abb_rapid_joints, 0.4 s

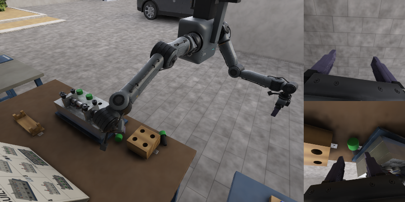R joints -47 112 -59 44 -6 89 -40, 72 -825 945, -35 39 -85, -75 -67 0, 54. L joints 34 -3 -5 64 1 -98 6, 614 183 746, 0 0 -100, 0 100 0, 94. Torso joints 358. Base. Camera 539 -1103 1526, -53 59 -61, 74 67 1
T_ROB_R: MoveAbsJ [-47.1,112.0,-58.6,43.8,-5.6,88.7,-39.7], vmax, fine, tool0;
T_ROB_R: g_MoveTo 53.9;
T_ROB_L: MoveAbsJ [33.9,-3.5,-5.4,63.7,0.9,-97.8,5.6], vmax, fine, tool0;
T_ROB_L: g_MoveTo 94.0;
Set_torso [357.6];
Set_base [0.0,0.0,0.0];

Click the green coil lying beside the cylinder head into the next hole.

T_ROB_R: MoveAbsJ [-57.3,108.1,-48.3,40.2,-2.5,86.9,-35.8], vmax, fine, tool0;
T_ROB_L: MoveAbsJ [33.9,-3.5,-5.4,63.6,0.9,-97.7,5.6], vmax, fine, tool0;
